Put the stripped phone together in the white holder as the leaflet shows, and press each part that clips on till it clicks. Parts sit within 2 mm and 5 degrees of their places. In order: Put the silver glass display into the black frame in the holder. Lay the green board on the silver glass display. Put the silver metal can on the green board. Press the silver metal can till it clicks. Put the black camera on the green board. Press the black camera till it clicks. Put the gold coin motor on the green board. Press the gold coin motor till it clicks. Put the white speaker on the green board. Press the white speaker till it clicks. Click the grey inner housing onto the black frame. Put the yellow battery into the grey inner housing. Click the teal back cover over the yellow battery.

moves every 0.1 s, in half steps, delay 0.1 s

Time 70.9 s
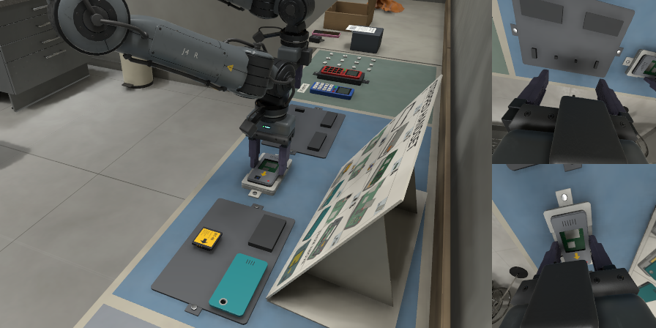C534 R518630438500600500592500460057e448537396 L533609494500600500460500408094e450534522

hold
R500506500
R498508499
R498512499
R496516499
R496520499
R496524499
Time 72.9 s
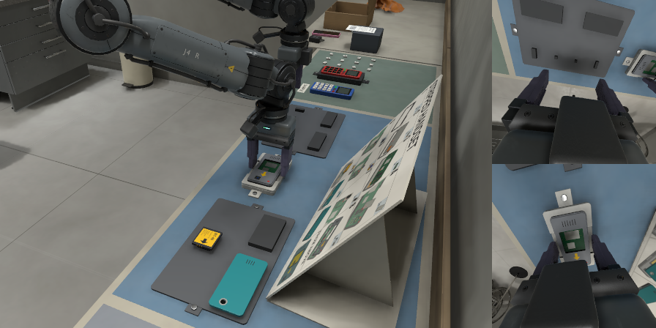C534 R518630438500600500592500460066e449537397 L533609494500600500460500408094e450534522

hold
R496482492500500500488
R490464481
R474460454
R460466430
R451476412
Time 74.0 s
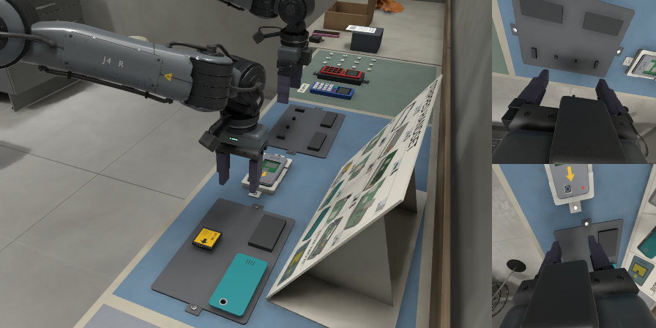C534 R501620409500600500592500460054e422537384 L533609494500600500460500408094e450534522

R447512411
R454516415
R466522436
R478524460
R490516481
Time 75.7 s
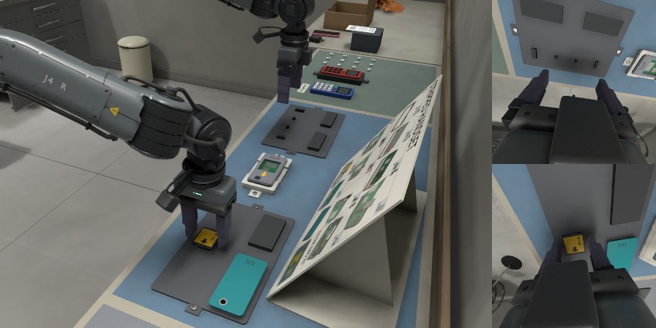C534 R487631383500600500592500460054e411533373 L533609494500600500460500408094e450534522

R502500501500500500483
hold
R500500500
hold
hold
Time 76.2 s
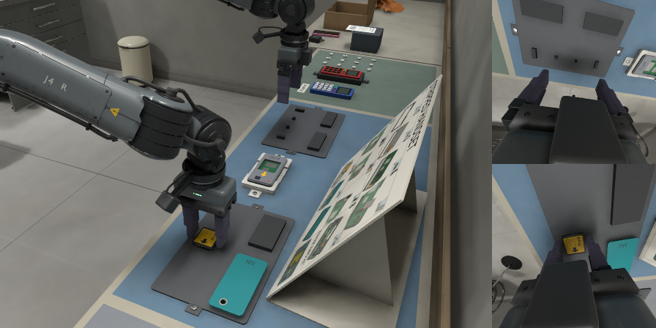C534 R487631383500600500592500460041e411533373 L533609494500600500460500408094e450534522

hold
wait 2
R504480506
R508460518
R524458545
R540464572
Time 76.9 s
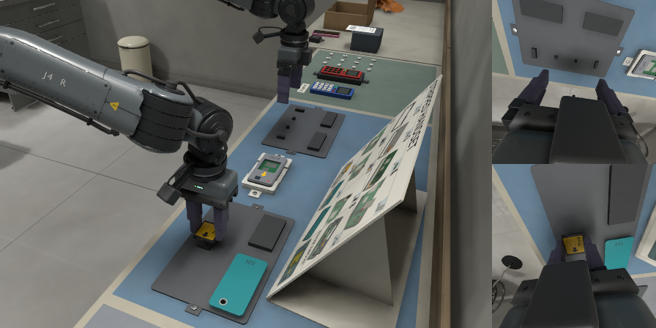C534 R488626385500600500592500460039e410533375 L533609494500600500460500408094e450534522

R552472591
R554480596
R554490596
R554494596
R552500598
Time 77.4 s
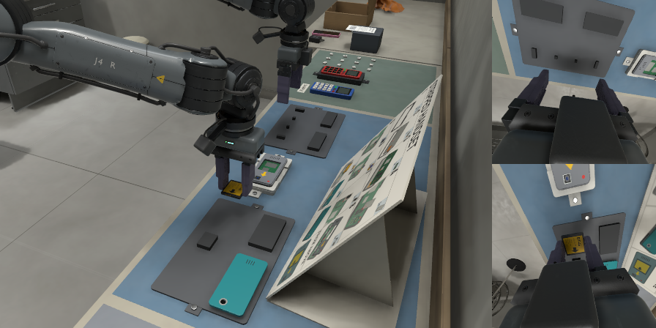C534 R501620408500600500592500460039e421537384 L533609494500600500460500408094e450534522

R552504598
R551510593
R549514588
R537520567
R523522542
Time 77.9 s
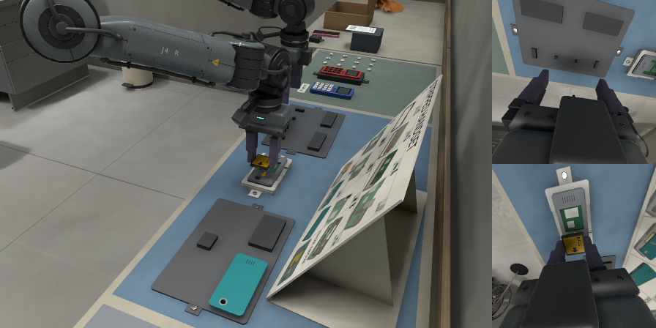C534 R514621432500600500592500460039e441538394 L533609494500600500460500408094e450534522

R510516519
hold
hold
hold
R500508500
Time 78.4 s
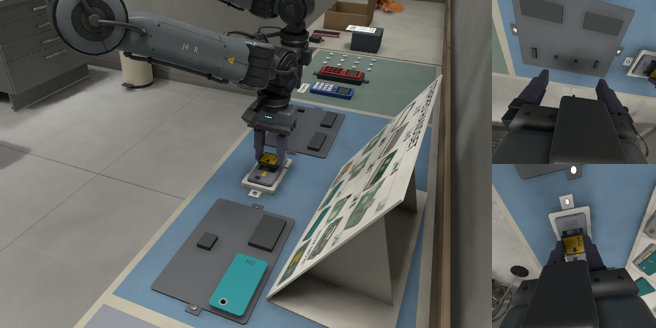C534 R518625440500600500592500460039e447537397 L533609494500600500460500408094e450534522

R500518500
R502518501
R500514500
R499510502
R499508502
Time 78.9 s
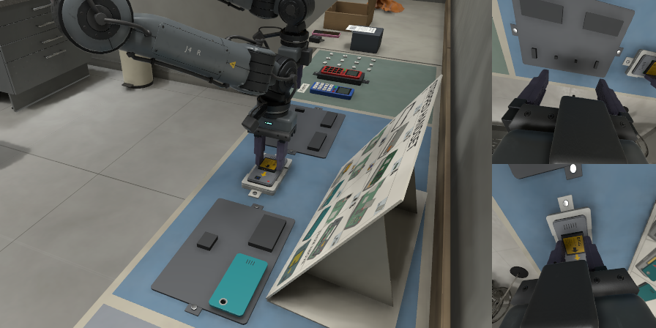C534 R518629440500600500592500460039e449537398 L533609494500600500460500408094e450534522

R500504500
hold
hold
R500500500
hold
hold
hold
R500500500500500500506
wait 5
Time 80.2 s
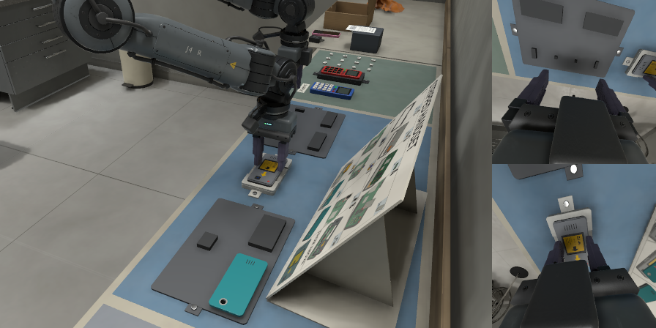C534 R519629440500600500592500460045e449536398 L533609494500600500460500408094e450534522

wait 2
R498484493500500500527
R495470479
R488466451
R485470424
R481478406
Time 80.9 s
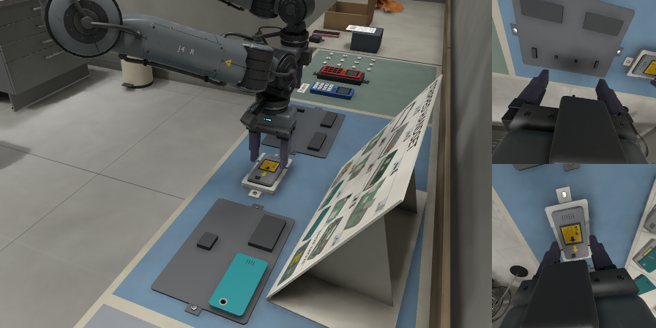C534 R517624435500600500592500460065e444537395 L533609494500600500460500408094e450534522

R481486401
R479492399
R479494399
R479498399
R479500399
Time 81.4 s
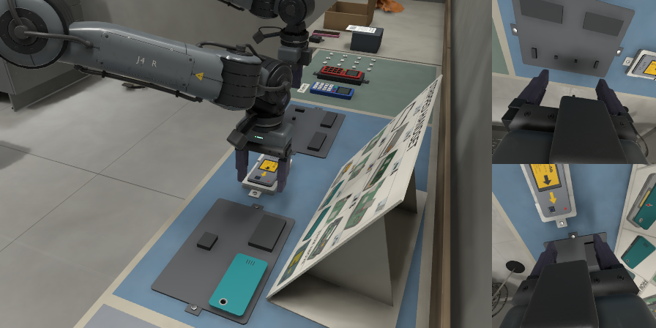C534 R512620411500600500592500460072e431538386 L533609494500600500460500408094e450534522

R481502400
R481504400
R481508400
R479510399
R480514403
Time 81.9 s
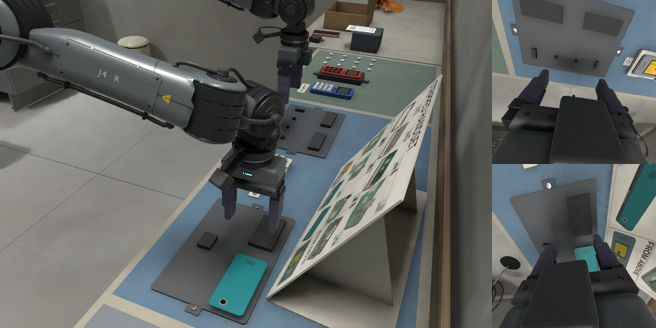C534 R507620383500600500592500460072e426536379 L533609494500600500460500408094e450534522

R483518411
R487520431
R490520456
R496514482
R499506496
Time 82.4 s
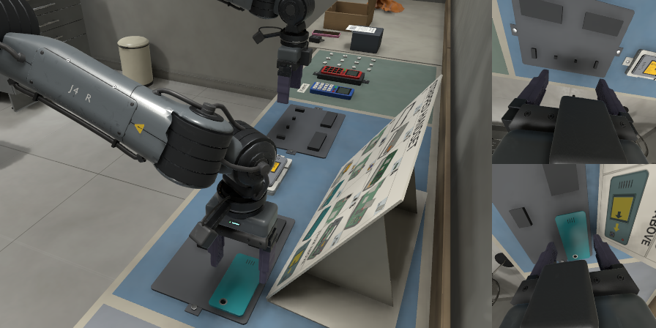C534 R502626360500600500592500460072e426534370 L533609494500600500460500408094e450534522

hold
hold
R500510500
R500520500
R498522499
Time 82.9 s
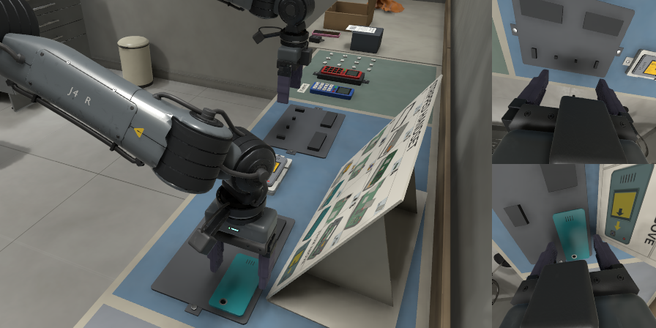C534 R502627359500600500592500460072e426534369 L533609494500600500460500408094e450534522

R498518499
R501514498
R502508501
hold
hold
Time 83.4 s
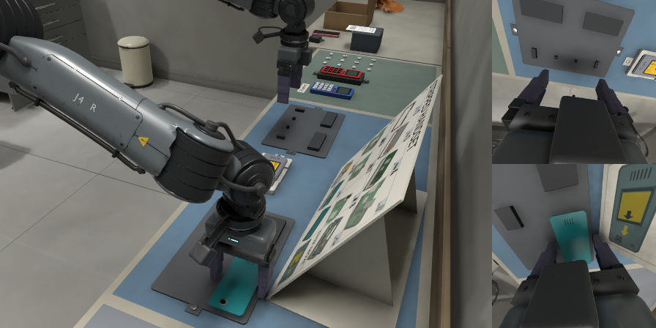C534 R502632359500600500592500460072e428533369 L533609494500600500460500408094e450534522

R500500500500500500480
hold
hold
hold
hold
hold
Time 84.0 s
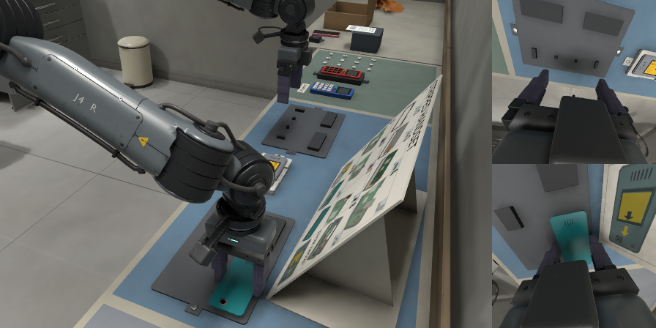C534 R502632359500600500592500460057e428533369 L533609494500600500460500408094e450534522

R500500500500500500493
R500500500500500500504
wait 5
R501482504
R502464511
R507458539
R513462571e491514543
R518472592
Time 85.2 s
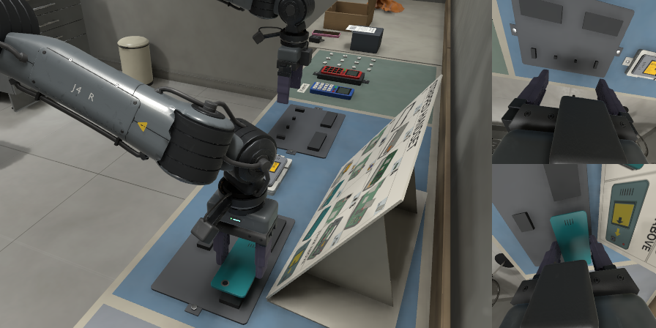C534 R503625362500600500592500460057e426534371 L533609493500600500460500408094e450534522

R519480599
R521486599
R521492601
R521494601
R521496601
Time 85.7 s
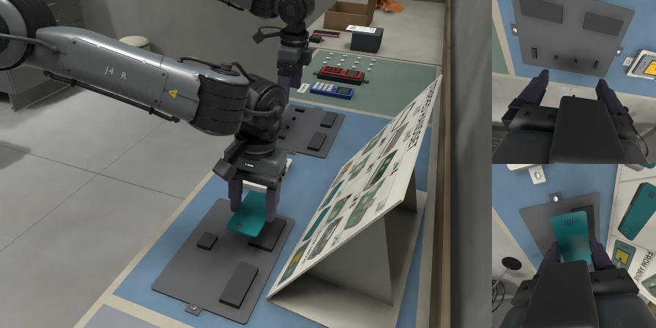C534 R508620392500600500592500460057e426537382 L533609494500600500460500408094e450534522

R521498601
R519502600
R519504600
R519508599
R520512597
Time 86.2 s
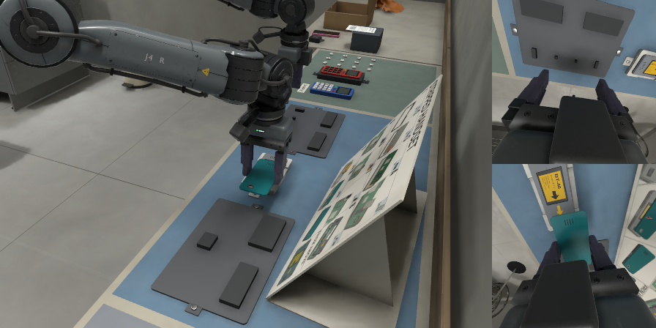C534 R514620420500600500592500460057e434538388 L533609494500600500460500408094e450534522

R518514590
R512518566
R508520541
R504514518
hold
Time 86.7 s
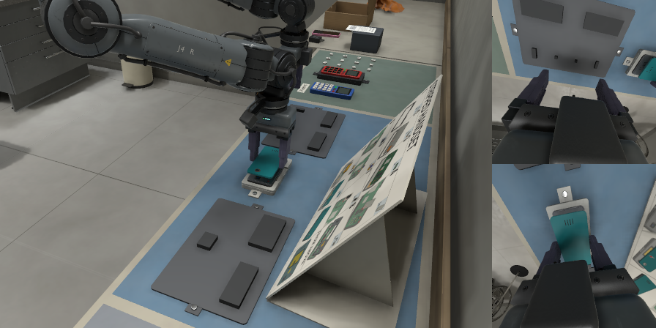C534 R517625437500600500592500460057e445537395 L533609494500600500460500408094e450534522

hold
hold
R499508502
R499516502
R500518500
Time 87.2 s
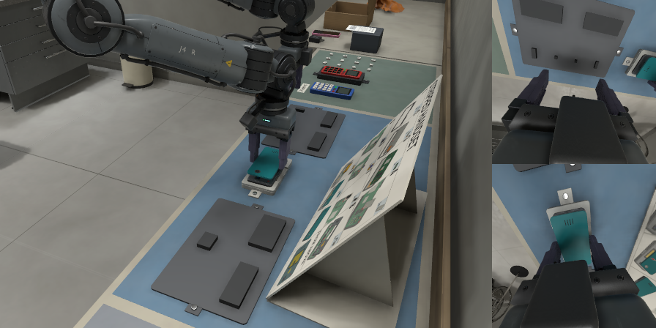C534 R517626438500600500592500460057e446537396 L533609494500600500460500408094e450534522

R501514498
R500510500
R502508501
hold
hold
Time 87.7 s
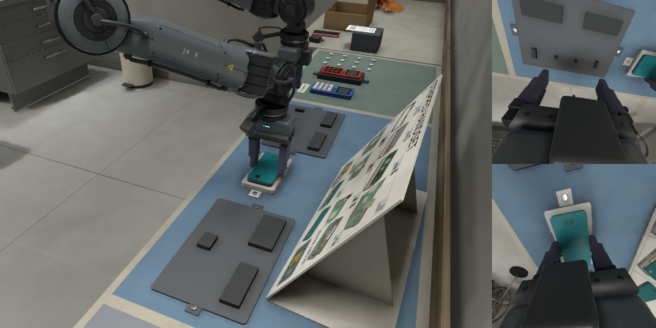C534 R518629438500600500592500460057e448537396 L533609494500600500460500408094e450534522

hold
R498506499
R498510499
R496514499
R496516499
R496516499
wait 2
R498508499
R500502500500500500510
R500502500500500500509
hold
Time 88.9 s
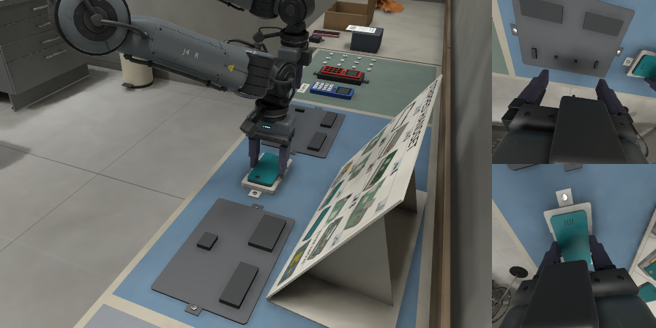C534 R518630438500600500592500460057e448537396 L533610494500600500460500408094e450534522

hold
hold
hold
hold
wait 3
R498484499500500500528
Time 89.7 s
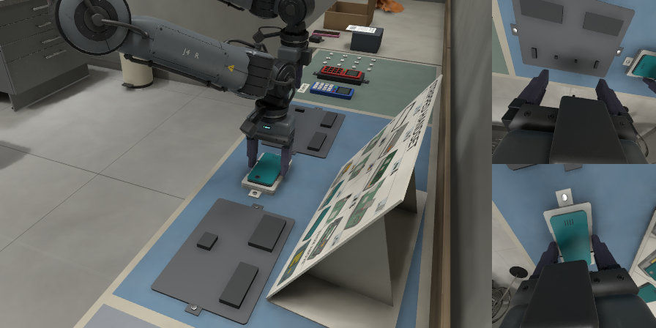C534 R518630438500600500592500460066e448537396 L533609494500600500460500408094e450534522

R498464499
R494446494
R488430487
R475426474
R466428464
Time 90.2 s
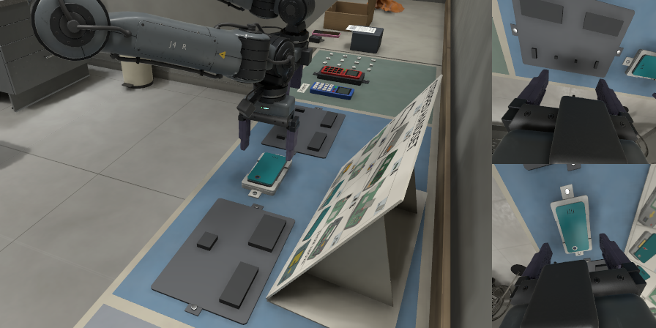C534 R516616436500600500592500460094e442538395 L533609494500600500460500408094e450534522

R460436458
R460448458
R465464462
R474476471
R486488486
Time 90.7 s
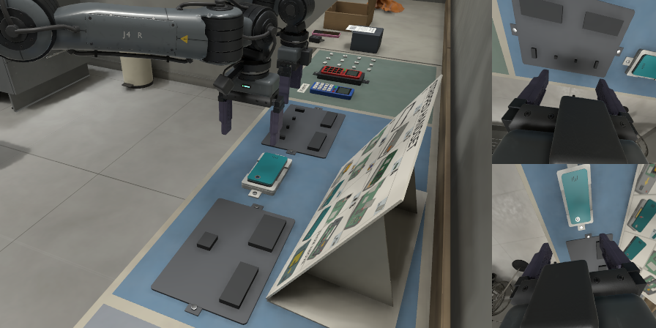C534 R506602426500600500592500460094e424539396 L533609494500600500460500408094e450534522

hold
R500500500
hold
hold
hold
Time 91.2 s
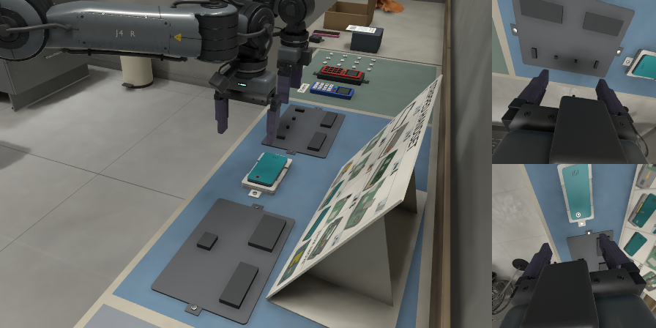C534 R505601425500600500592500460094e422538397 L533609494500600500460500408094e450534522

hold
hold
hold
hold
hold
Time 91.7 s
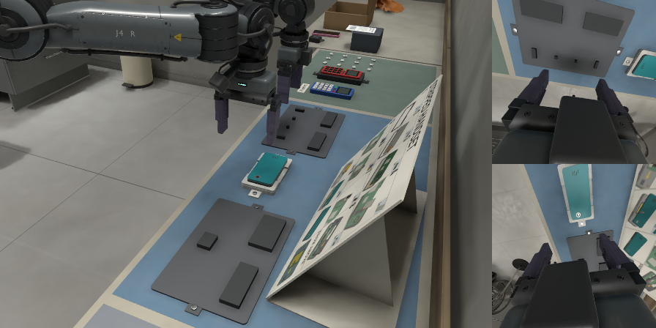C534 R505601425500600500592500460094e422538397 L533609494500600500460500408094e450534522

done
